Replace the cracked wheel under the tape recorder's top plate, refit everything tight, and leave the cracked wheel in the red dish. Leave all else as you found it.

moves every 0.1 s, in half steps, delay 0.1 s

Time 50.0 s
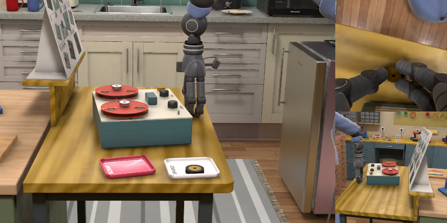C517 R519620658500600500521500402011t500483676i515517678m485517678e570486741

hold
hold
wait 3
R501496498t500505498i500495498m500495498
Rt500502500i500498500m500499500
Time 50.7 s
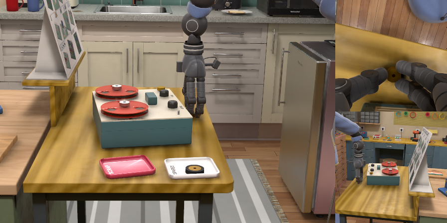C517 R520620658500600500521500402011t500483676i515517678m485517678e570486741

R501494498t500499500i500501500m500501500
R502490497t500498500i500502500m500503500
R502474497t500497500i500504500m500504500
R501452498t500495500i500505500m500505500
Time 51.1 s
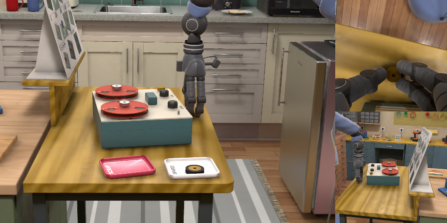C517 R520620658500600500521500402015t500481677i515518678m485519678e570486742

R501426498t500491500i500509500m500508500e536466502
R500406497i500507500e543456500
R494398495500504500500e541454496
R485404496501516498500e532460492
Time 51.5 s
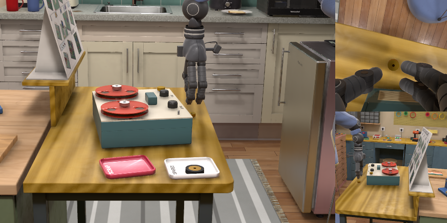C517 R520606658499600500521500402030t500473677i515526678m485526678e577479742

R472428496501548498500e513476490
R462454496501582498500e493492490
R454476497500600500500e479504489
R450488497500602500500e473512489
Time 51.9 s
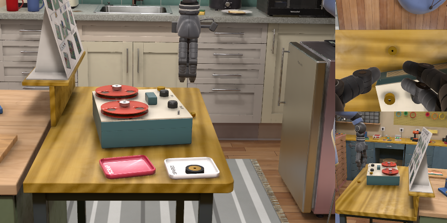C517 R514590658500600500488500401034t500471677i515527678m485528678e580473739

R452494496500604500500e470516490
R455496496502604501500e469518491
R461498495502602501500e472520494
R466500494502600501500e474522498
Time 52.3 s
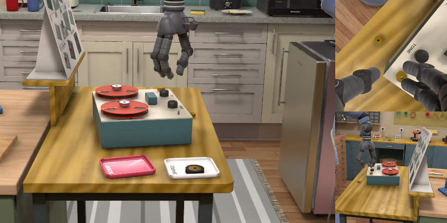C517 R504589657500600500424500435034t500471677i515527678m485528678e574475736

R472502496502588501500e480520500
R477504497502570501500e482518501
R490502497499540502500e490514503
R497498498
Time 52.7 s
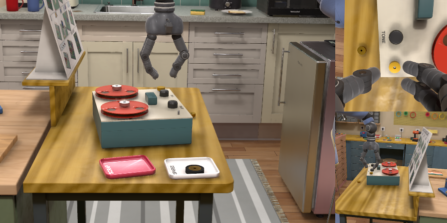C517 R497590657501600500400501493034t500471677i515528678m485528678e569478735

hold
hold
R503512500t500504500i500496500m500496500
R503528502i500495500m500495500
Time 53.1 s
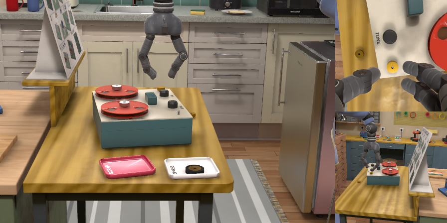C517 R497590657500600499400500499034t500471677i515528678m485528678e569479735

R502538504t500501500i500499500m500499500
R502536501t500505498i500497499m500497499
R501528498502500501500t500501500i500500501m500501500
R502518497t500504499i500497500m500497500
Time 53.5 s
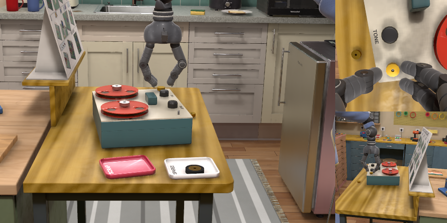C517 R497597658500600499400500499027t500475676i515524678m485524678e567483737

R502506497t500505499i500496499m500495499
Rt500499501i500499500m500499501
R501498498t500497501
Rm500502501
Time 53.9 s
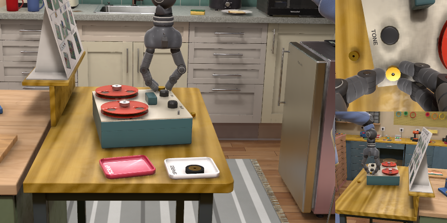C517 R497600658500600500400500499019t500479676i515521677m485521677e566484737

Rt500504500i500496500m500496500
R502496497500498500500i500495500m500494500
R501496496500494500500t500505500i500495500
R501498496500492500500t500505500i500495500m500494500
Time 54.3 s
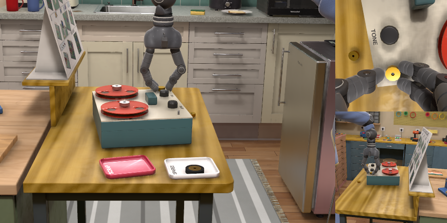C517 R497600658500600500400500499018t500479677i515519678m485520678e566484737

R502498497500486500500t500500499i500500499m500494500e499496494
R501498498500456500500t500503499i500498499m500498499
R501498498500422500500t500507498i500495498m500496498e504490495
R501498498500404500500t500510496i500491497m500494497
